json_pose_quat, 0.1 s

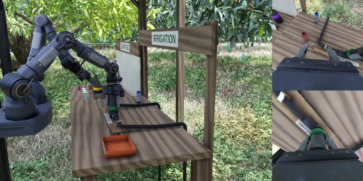R 539 33 95, 0 0 -100, 83 -55 0, 57. L 435 238 201, 69 26 -67, 36 -93 0, 68. Base. Camera 429 -1528 515, 16 96 -21, 99 -17 -3
{"right": {"position": [0.539, 0.033, 0.095], "rotation": [0.001, 0.881, 0.473, -0.002], "gripper": 0.057}, "left": {"position": [0.435, 0.238, 0.201], "rotation": [0.073, -0.899, -0.167, -0.399], "gripper": 0.068}, "base": [0.000, 0.000, 0.000]}

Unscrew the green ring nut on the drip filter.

{"right": {"position": [0.539, 0.034, 0.096], "rotation": [0.000, 0.725, 0.689, -0.001], "gripper": 0.047}, "left": {"position": [0.435, 0.237, 0.201]}}
